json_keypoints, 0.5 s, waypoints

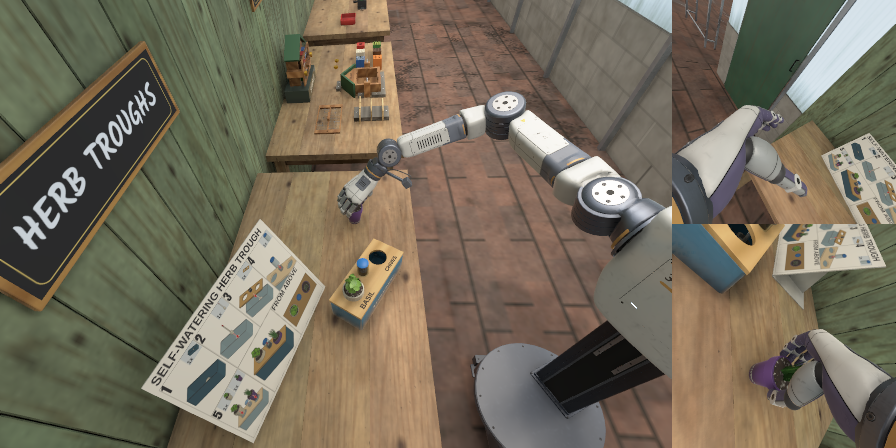R 426 -692 69, 13 -32 -94, 93 38 0, 54, tips 15 11 124, 21 81 125, 4 80 126, -13 77 122, -27 79 109. L 559 158 314, 51 -77 -39, -80 -59 11, 96, tips 15 12 123, 21 -106 124, 4 -106 125, -13 -107 122, -28 -104 102. Camera 724 -16 859, -20 -62 -76, -91 40 -8
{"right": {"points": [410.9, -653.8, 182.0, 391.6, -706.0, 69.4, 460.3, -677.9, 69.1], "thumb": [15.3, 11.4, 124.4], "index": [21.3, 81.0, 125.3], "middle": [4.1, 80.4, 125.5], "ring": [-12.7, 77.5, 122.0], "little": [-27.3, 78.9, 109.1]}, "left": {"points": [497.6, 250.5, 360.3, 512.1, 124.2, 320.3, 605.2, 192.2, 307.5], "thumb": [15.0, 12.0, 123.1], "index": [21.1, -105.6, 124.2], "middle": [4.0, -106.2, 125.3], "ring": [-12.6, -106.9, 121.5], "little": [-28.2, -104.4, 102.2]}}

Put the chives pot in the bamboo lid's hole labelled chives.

{"right": {"points": [409.8, -653.5, 196.5, 400.2, -702.6, 83.9, 451.6, -679.7, 83.6], "thumb": [16.1, 26.9, 122.4], "index": [21.3, 71.8, 124.3], "middle": [4.0, 76.0, 124.3], "ring": [-12.7, 73.8, 122.0], "little": [-27.1, 76.4, 108.8]}, "left": {"points": [497.3, 250.2, 360.3, 512.2, 124.0, 320.3, 605.1, 192.2, 307.5]}}
